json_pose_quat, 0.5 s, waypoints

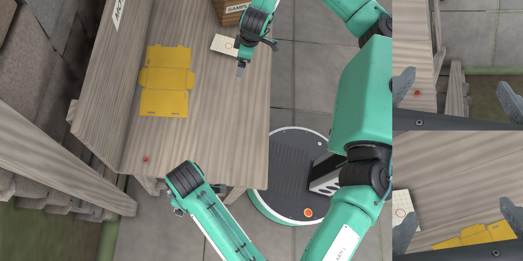R 489 -104 218, 0 0 -100, 0 100 0, 110. L 543 415 247, 0 0 -100, 0 100 0, 110. Base. Camera 492 543 1154, 8 -34 -94, -96 -29 2
{"right": {"position": [0.489, -0.104, 0.218], "rotation": [0.002, 0.000, -1.000, 0.000], "gripper": 0.110}, "left": {"position": [0.543, 0.415, 0.247], "rotation": [0.001, 0.000, -1.000, 0.001], "gripper": 0.110}, "base": [0.000, 0.000, 0.000]}

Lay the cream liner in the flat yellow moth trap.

{"right": {"position": [0.499, -0.147, 0.212], "rotation": [0.003, -0.004, -1.000, 0.001], "gripper": 0.106}, "left": {"rotation": [0.001, 0.000, -1.000, 0.000]}}
